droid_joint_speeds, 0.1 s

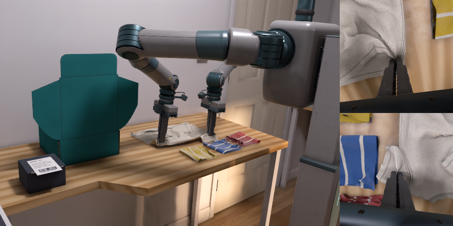R joints 81 15 -111 119 -110 74 34, 420 -8 34, 0 0 -100, 96 -27 0, 3. L joints 92 41 -124 118 -108 64 -23, 505 243 35, 3 8 -100, -97 25 -1, 4. Torso joints 788. Base. Camera -434 1235 547, 64 -71 -27, -73 -68 6

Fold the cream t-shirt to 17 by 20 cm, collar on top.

[0.02, 0.02, 0.01, 0.02, 0.03, 0.00, -0.02, 1.00, 0.06, 0.04, -0.04, 0.10, 0.00, 0.01, 0.04, 0.98, -0.007, 0.000, 0.000, 0.00]
